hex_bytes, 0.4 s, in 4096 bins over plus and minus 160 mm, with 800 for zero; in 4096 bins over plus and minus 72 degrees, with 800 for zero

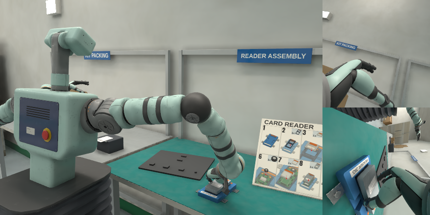R 229 527 1025, 38 78 49, -75 -5 66, 34, tips 13 8 105, 13 72 106, 5 38 53. L -429 191 1520, 97 23 11, 0 44 -90, 81, tips 13 10 103, 18 -89 104, 3 -89 105. Base. Camera 566, 0 20 98, 100 1 0

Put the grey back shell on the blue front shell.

80E8208288368197D7C3E800800800800800800800800800800800800800800800000800800800800800800800800800800800800
